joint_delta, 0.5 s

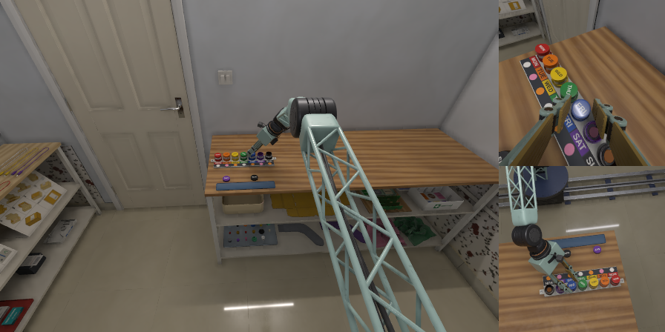R joints 2 77 46 42 43 -80, 1218 111 71, 37 44 -82, 77 -64 0, 50. Torso joints 208. Camera 66 205 870, 78 -5 -62, -6 -100 0

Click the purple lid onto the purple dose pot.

R484440614547444462500
